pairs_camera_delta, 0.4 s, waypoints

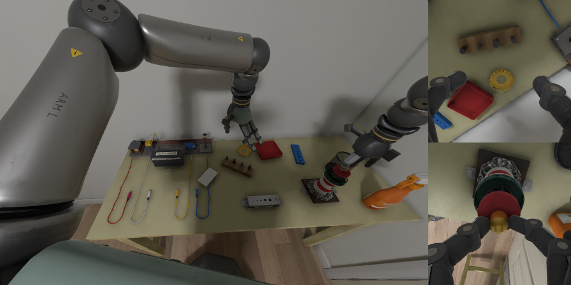R 490 86 523, 0 69 72, 94 -25 24, 17, tips 0 -19 145, 23 78 145, 0 16 147, -23 78 145. L 90 -30 586, 0 69 73, -73 -50 47, 70, tips 0 45 145, 23 -101 131, 0 -43 147, -23 -101 130. Base. Head 10 46. Camera 641, 0 -69 -72

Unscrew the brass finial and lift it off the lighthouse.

R: rotation rx=+0.0 ry=+29.8 rz=+31.3 grip=+8 thumb thumb_x=+0 thumb_y=-4 thumb_z=+0 index index_x=+0 index_y=+0 index_z=+0 middle middle_x=+0 middle_y=+4 middle_z=+0 ring ring_x=+0 ring_y=+1 ring_z=+0 | L: position x=+0 y=+0 z=+0 grip=-1 thumb thumb_x=+0 thumb_y=+0 thumb_z=+0 index index_x=+0 index_y=-2 index_z=-1 middle middle_x=+0 middle_y=-1 middle_z=+0 ring ring_x=+0 ring_y=-2 ring_z=-1 | base forward=+0 left=+0 turn_left=+0.0 | head pan=-0.1 tilt=-0.1
